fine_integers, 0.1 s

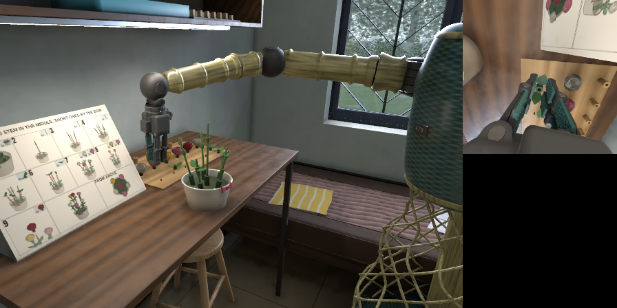R 958 -216 97, 1 -1 -100, 68 -73 2, 20. Camera 839 855 493, -11 -93 -34, -99 11 2
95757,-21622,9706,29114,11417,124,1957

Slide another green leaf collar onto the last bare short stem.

93832,-19308,13860,29272,10604,324,0
